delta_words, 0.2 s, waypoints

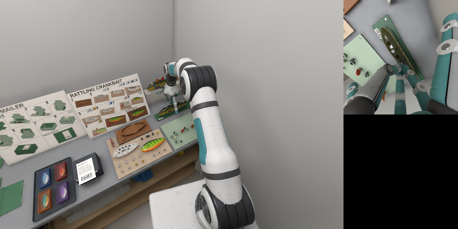R -1 710 732, 0 100 0, 83 0 56, 0, tips 0 -6 147, 113 -37 129, 6 5 150, -6 4 150, -113 -37 129. Base. Camera 814, 0 76 65, 100 0 0

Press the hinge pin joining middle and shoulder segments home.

R down 12 open 13t500519488i494502505m488487486r515483488l506502505 B501500500
